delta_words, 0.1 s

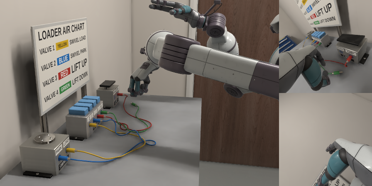R 101 39 1355, -83 -13 -55, -51 -23 83, 119, tips 21 -14 152, 30 130 154, 6 130 155. L -4 431 1345, -8 100 4, 58 1 82, 9, tips 24 -37 133, 26 -79 135, 9 -54 93. Camera 488, 0 30 96, 100 0 0

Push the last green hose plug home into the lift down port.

R right 0i500500500 L left 3 away 4 cw 9t500500500i500500500m500500500
